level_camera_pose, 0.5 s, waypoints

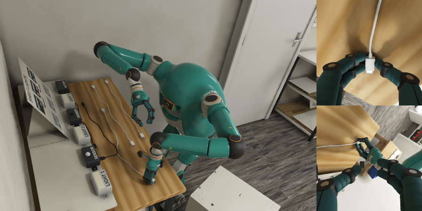R 37 774 956, 34 61 -72, 77 -61 -16, 29, tips 0 -24 145, 12 22 147, -12 22 147. L 91 967 793, -2 100 -1, 48 2 88, 15, tips 0 18 146, 12 -14 147, -12 -14 147. Base. Camera 985, 7 57 82, 99 -13 0
R509693489534561428577439484029t500500500i500500500m500500500 L523742448498600499548502588015t500500500i500500500m500500500 B500500500

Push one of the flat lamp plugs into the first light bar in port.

R509694489535561428577438485029 L523743448498600499549501587000t500456468i500536478m500537478
